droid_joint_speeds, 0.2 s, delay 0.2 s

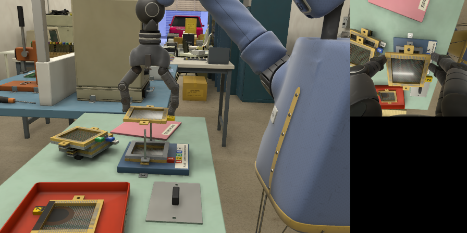R joints 140 26 -108 127 -67 38 14, 523 -31 148, 1 -2 -100, -100 3 -1, 107, tips 0 -66 177, 15 63 178, -15 63 178. Torso joints 462. Base. Camera 454 829 379, -1 -96 -29, -100 0 3

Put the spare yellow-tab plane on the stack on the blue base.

[-0.02, 0.01, 0.01, 0.02, 0.02, -0.04, 0.05, 0.40, 0.000, 0.000, 0.000, 0.000, 0.000, 0.000, 0.000, 0.000, 0.000, 0.000, 0.000, 0.000, 0.00]
